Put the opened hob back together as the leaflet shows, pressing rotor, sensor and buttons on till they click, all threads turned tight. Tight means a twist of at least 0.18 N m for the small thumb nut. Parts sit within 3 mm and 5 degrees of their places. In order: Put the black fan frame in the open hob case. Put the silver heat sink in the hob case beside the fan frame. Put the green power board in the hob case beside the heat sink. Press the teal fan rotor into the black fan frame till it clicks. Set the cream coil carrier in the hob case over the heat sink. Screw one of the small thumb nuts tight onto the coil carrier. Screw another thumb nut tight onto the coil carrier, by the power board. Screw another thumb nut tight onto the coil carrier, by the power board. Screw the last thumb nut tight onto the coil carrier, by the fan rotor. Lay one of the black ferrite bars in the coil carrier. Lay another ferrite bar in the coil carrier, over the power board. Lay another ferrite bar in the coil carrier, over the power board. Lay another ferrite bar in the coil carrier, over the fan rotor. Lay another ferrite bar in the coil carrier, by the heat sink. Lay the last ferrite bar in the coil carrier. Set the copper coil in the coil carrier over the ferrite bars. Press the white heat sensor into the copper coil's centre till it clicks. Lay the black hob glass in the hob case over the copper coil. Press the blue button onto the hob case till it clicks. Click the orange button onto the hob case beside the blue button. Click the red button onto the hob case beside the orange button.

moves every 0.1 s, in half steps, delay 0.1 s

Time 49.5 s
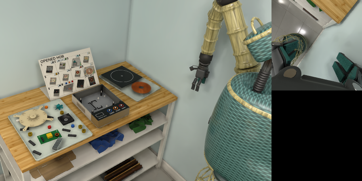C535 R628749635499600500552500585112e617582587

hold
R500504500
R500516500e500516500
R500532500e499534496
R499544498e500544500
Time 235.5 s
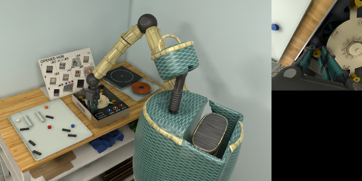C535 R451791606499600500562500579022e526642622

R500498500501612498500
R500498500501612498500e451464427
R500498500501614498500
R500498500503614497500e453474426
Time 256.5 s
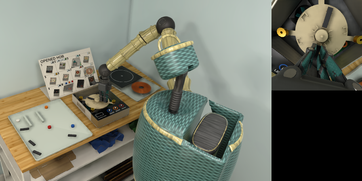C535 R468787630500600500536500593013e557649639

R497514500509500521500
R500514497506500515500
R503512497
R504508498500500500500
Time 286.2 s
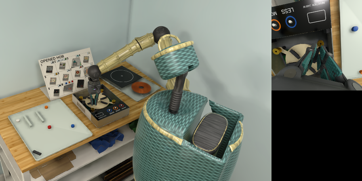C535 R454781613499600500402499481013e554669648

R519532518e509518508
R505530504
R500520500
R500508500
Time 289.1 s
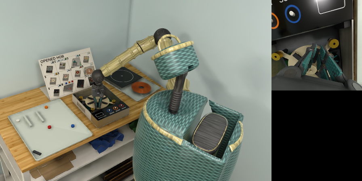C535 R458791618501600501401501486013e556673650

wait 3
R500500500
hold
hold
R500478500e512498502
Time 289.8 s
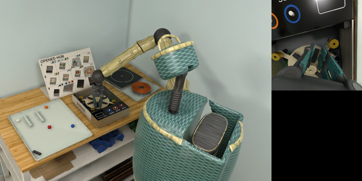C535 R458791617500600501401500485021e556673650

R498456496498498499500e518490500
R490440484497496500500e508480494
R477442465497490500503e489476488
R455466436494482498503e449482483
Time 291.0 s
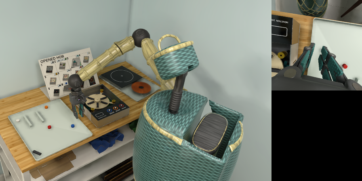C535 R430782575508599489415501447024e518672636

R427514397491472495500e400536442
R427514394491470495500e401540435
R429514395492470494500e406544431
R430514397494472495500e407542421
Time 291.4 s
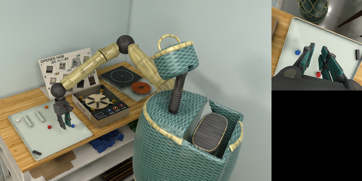C535 R416785555515598486427501431024e495680623

R429514395494472495500e409542413
R429514395494470492500e413548405
R431512399494472492500e421550404
R440516413497476495500e434546410
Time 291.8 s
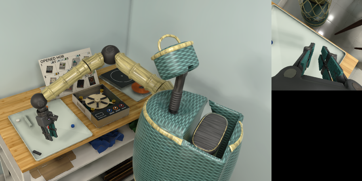C535 R400788532524596485445501417024e475690603

R451518427497480497500
R471522457497488497500
R486522483498494499500
R497514497
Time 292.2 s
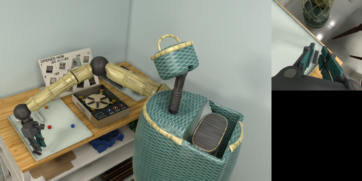C535 R388792514532594487460501408024e463699586

hold
hold
R500500500
hold
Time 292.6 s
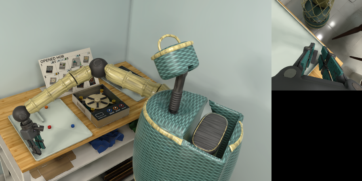C535 R387794513532594487462500408024e462700585

hold
hold
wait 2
R499500502
hold
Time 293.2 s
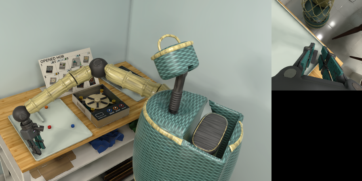C535 R387794513532594487462500408024e462700585

hold
hold
R500512500
R500524500502502501500
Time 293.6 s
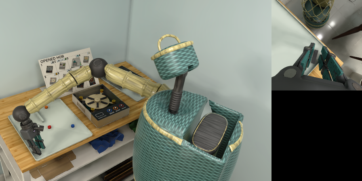C535 R387794513532594487462500408024e462701585

R501528498
R501524498
R500514500
hold
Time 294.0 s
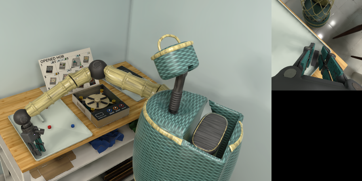C535 R387800513531594487461501408024e462703585

hold
R501500498500500500486
hold
hold
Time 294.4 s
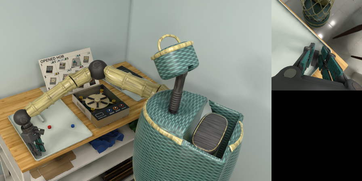C535 R387800513531594487461501408017e462703584

hold
hold
R500498500500500500496
R500498500500500500504
hold
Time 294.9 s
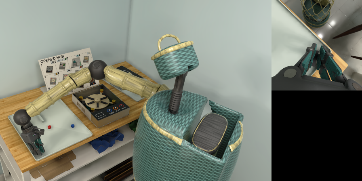C535 R387800513531594487461501408013e462703584

hold
R503484505500502500500
R509466518500504500500
R524460546499510502500e530474554
R540466576498516499500e551470582
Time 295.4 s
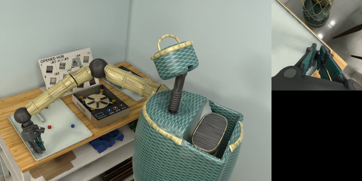C535 R388797515531594487459501409013e463700587

R552474599498522499500e563468595
R557478609498524499500e574468599
R559482610500524500500e578476597
R558482612501526498500e583476591
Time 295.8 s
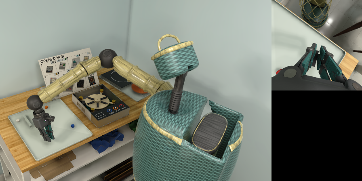C535 R397791531528594482448500415013e476693606

R558484612500526497500e582480583
R558482612500524497500e590478579
R558480612501524498500e594478574
R559482610501524498500e594484569
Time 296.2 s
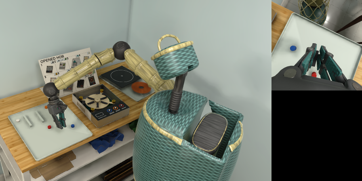C535 R409787556525594477432500426013e495688626

R557482609500524500500e596486563
R557484609500524500500e596492557
R556482610501524498500e598492551
R556482610501524498500e596492544
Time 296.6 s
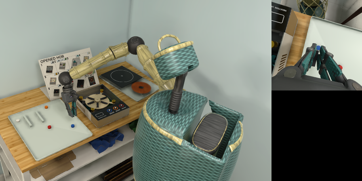C535 R424783584519594472418499442013e518685640

R556482610501524498500e597494540
R556482607501524498500e595498536
R556484607501524498500e592500531
R556484607500524500500e593500526
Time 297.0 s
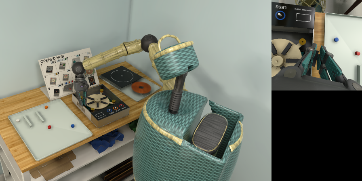C535 R435780605514594469410500457013e539685650

R556484607500524500500e588504522
R556490605501524498500e581510519
R547508593501522498500e566516514
R539526575501518498500e546520510
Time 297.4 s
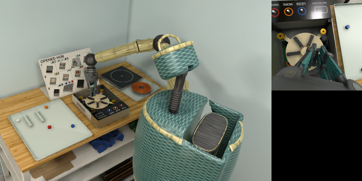C535 R449776632507594467403499477013e559686655

R522536545
R507536516
R500530500503500500500
R500520497
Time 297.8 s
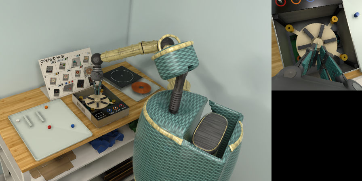C535 R454783644505594466401500485013e565690657

R500510497
hold
hold
hold
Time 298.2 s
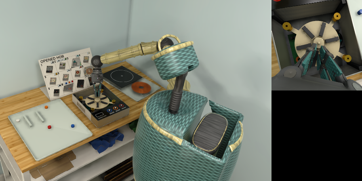C535 R455786644505594467401500485013e564691657

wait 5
R500498497
hold
R500498497
hold
hold
R500502500487502500500
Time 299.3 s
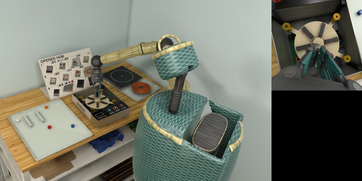C535 R454786643505594467401500485013e564690657

R500506503479502500500
R500510506484502500500
R500512503
R499506502
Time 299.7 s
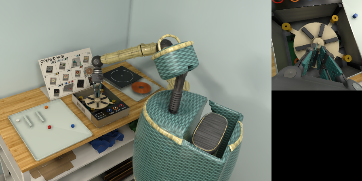C535 R454788644505590457401499486013e564694657

R499502502504500501500
R500502500509500502500
R501504498512500502500
R501504496512500502500
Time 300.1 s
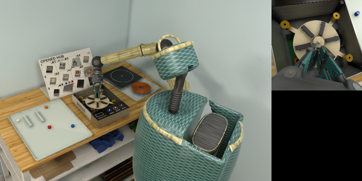C535 R454789644504592460401498486013e564694657

R501502496510500501500
R500500497
hold
hold
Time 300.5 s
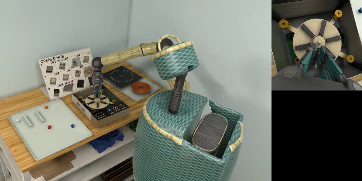C535 R455789644504594466401499486013e565692657

R500498497502500501510
R500498497502500501507
hold
hold
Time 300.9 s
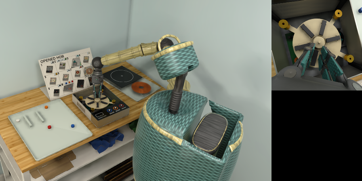C535 R455789644503594467401498486020e565692657

hold
hold
Re494490498
Re484468491
Re473448485
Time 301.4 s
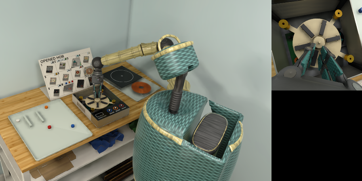C535 R455789644503594467401498486020e564691657

Re469442481
Re467440477
Re464440475
Re461440472
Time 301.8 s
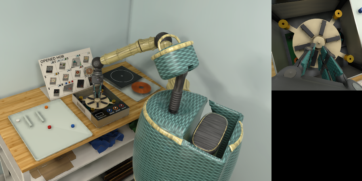C535 R454790644503594466401498486020e558679653

R500500500e459444471
Re456448468
Re455450467
Re453448463
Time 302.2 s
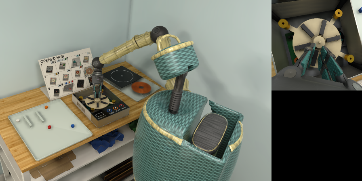C535 R454790644503594466401498486020e550667646

R501498498e451452462
Re450456460
Re448460459
Re450464457
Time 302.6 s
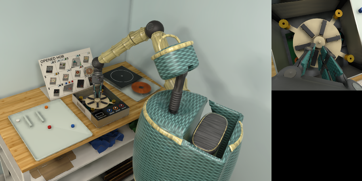C535 R455790644503594466401498486020e540656638

R500498500e450468457
Re448470456
Re447474455
Re448478453
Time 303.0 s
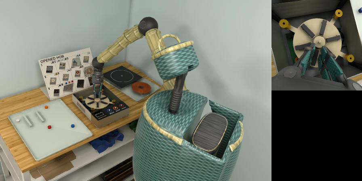C535 R455790644503594466401498486020e528649629

Re446480452
R500498500e454486458
hold
hold
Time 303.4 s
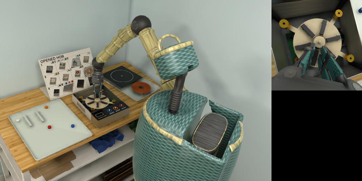C535 R455789644503594466401498486020e518644619

hold
R498478499
R502456501501500498500
R520444514506500500500
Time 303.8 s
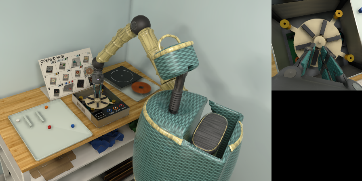C535 R455789644503594466401498486020e518643618

R544450529510500501540
R570474551514500502540e541462492
R589500568520500501540e540472500
R599512575523502501540e541478504
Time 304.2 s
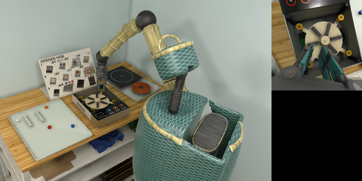C535 R461778649503596472401499486025e525635615

R600514574524502502517e540482505
R601514575524500502500e537484505
R603514577524500502500e536488507
R600512577524502502500e533492507
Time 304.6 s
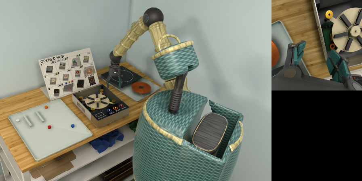C535 R485782667500600490401499487076e535630617

R602514578526502501500
R600512577524500499500
R598514573523500501500e549504523
R586514565523502501500e544506522
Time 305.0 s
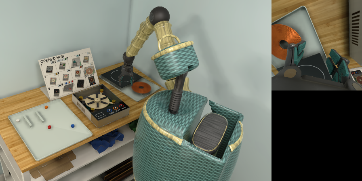C535 R505784682499600506401499488076e544630620

R573516554518502500500e523510517
R543520533511500499500e502514513
R515522513506500500500e492516512
R505514504
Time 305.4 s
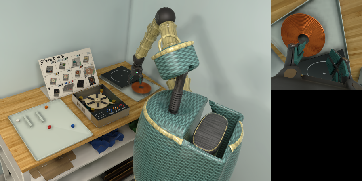C535 R523788696497598520401500488076e551632625

hold
hold
hold
hold
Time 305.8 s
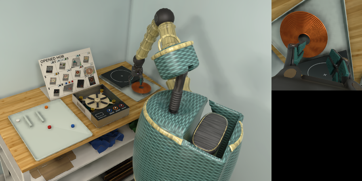C535 R524790697498598521401500488076e550633626

hold
R501514498
R504526498
R503532500
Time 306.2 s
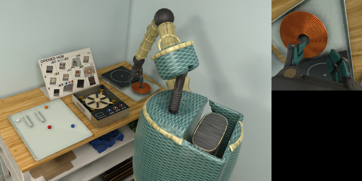C535 R524791697498598521401500488076e550634626

R502526501
R501514498
R500502497
hold
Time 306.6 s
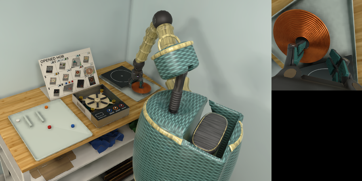C535 R524797697498598520401500488076e549637629

R498498499500500500480
hold
hold
hold
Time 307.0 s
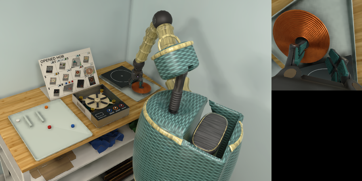C535 R524797697498598520401500488063e549638629

hold
hold
R497480497
R489460491
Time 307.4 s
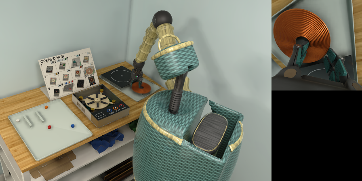C535 R524797697498598520401500488060e549637629

R466446472
R441444452501502498500
R417456437501504498500e427464438
R403468429500504500500e415474436
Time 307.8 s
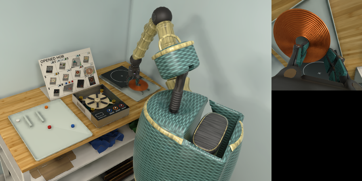C535 R515787690497598521401500490060e546630621

R403478429500504500500e417482437
R405482430500504500500e421486436
R405482430498504499500e426490435
R402480427498506499500e431490433
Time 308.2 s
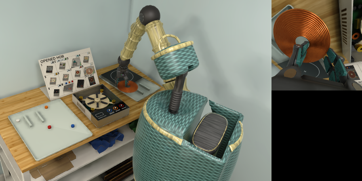C535 R494782674498598521400499493060e527625607

R402480427
R402480427500504500500
R405480430500504500500
R403482429500504500500
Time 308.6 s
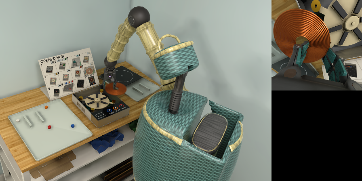C535 R475779660499598521400500497060e512623592

R403484429500504500500e438504424
R406488431500504500500e440510426
R418502439500504500500e448518443
R435518450
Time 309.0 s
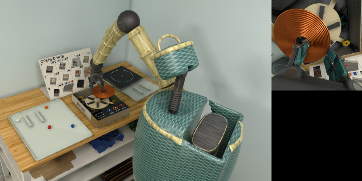C535 R451776643500598521400500501060e499624576

R459528471
R483530489500500500500
R500526497
R503516500
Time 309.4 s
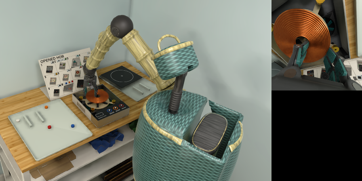C535 R443782637500598522400499501060e491630571

hold
hold
R500498500500500497500
hold
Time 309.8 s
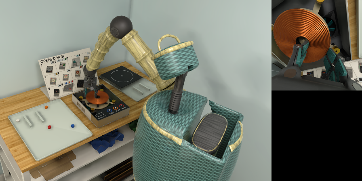C535 R444784637499598522400499501060e490631572

hold
hold
hold
R501506498499500502500
R503514500
